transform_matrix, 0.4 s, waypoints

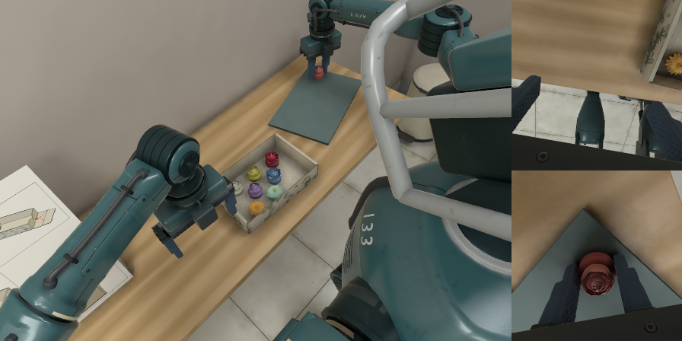R 568 -442 847, 1 0 -100, -32 -95 -1, 35. L 352 162 971, 0 1 -100, -6 -100 -1, 110. Base. Camera 77 243 1477, 47 -37 -80, -70 -70 -9
right matrix: 0.947 -0.320 0.005 0.568 -0.320 -0.947 0.004 -0.442 0.004 -0.005 -1.000 0.847; gripper: 0.035
left matrix: 0.998 -0.061 0.002 0.352 -0.061 -0.998 0.006 0.162 0.002 -0.006 -1.000 0.971; gripper: 0.110
base: 0.000 0.000 0.000

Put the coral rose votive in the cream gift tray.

right matrix: 0.950 -0.313 0.004 0.561 -0.313 -0.950 0.007 -0.435 0.002 -0.008 -1.000 0.897; gripper: 0.031
left matrix: 0.998 -0.058 0.007 0.351 -0.058 -0.998 0.002 0.163 0.007 -0.003 -1.000 0.971
